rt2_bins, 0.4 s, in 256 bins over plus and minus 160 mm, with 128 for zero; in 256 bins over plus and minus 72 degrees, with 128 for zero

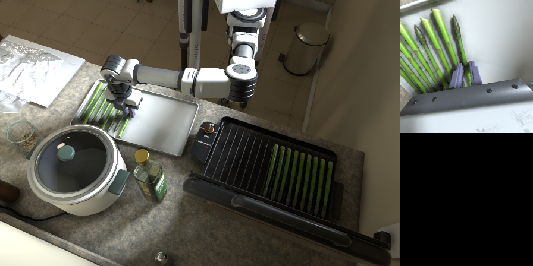R 426 -473 935, 1 -1 -100, 49 87 0, 16. Base. Camera 1008 -377 1756, -47 14 -87, 24 97 3

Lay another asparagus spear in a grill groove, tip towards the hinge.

0 128 128 125 129 128 128 225 128 128 128
